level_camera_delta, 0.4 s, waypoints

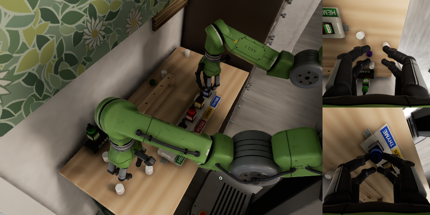R 202 670 660, 0 100 0, 42 0 -91, 23, tips 18 -20 146, 18 20 146, -18 8 143, -18 -9 143. L -86 624 271, 0 100 0, -53 0 -85, 28, tips 18 22 147, 18 -22 147, -18 -22 147, -18 22 147. Base. Camera 763, 1 78 62, 100 -2 0

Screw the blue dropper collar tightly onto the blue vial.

R501502517500608500484t500507498i500487496m500500500r500500500 L500500500500500499499t500500500i500500500m500500500r500499500 B500500500
